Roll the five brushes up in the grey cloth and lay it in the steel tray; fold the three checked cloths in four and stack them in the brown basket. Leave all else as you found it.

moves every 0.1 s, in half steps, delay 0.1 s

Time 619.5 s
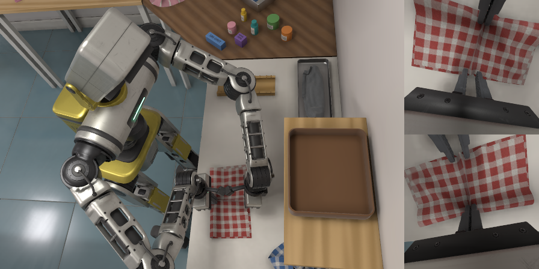C561 R460807341524597500500500400002e434728275 L488808341477597500500500600019e490734410

hold
L499506503
L499506503501500502494
L499508503501500502494
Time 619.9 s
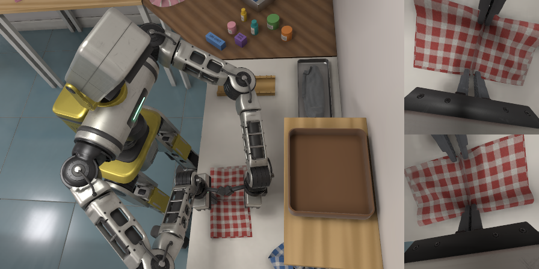C561 R460807341524597500500500400002e434728275 L488808341477597499500501600004e491734410

L499508503502500499495
hold
L499506503
hold
hold
L499508503
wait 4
R498496501 L499502503
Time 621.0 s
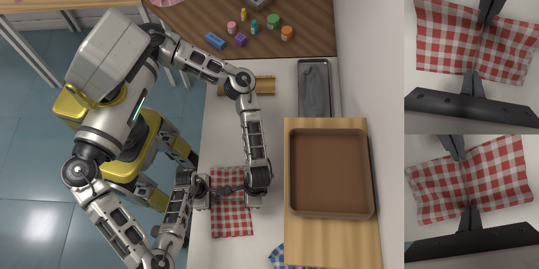C561 R460807341524597500500500400002e434728275 L488808341477597499500501600002e490734410

R498490501 L499496503502498499500
R500482500 L498484501501498497500
R499472498499500498500 L498472501500500496500
R497462499 L498462501501500493500
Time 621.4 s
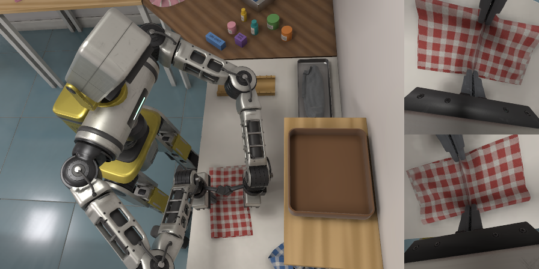C561 R460805341524597500500500400002e434727274 L487806341479598500499500600002e491733410

R498456501501500497500 L496454500501500493500
R498452501501498497500 L496450500501498493500
R496452497499496498500 L495450503501494493500
R495452496499492498500e498464488 L494450506502490495500
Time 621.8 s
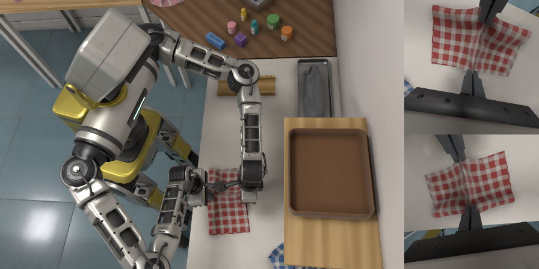C561 R459793341526597500502500400002e433721272 L486794341485599500497500600002e494727413

R495452496499486498500e496456484 L493450508501486497500
R496450493500480500500e486458482 L491450509501480497500
R497450490501476502500e477458478 L490452512501476497500
R496452488501472502500e473458478 L490452512500474500500
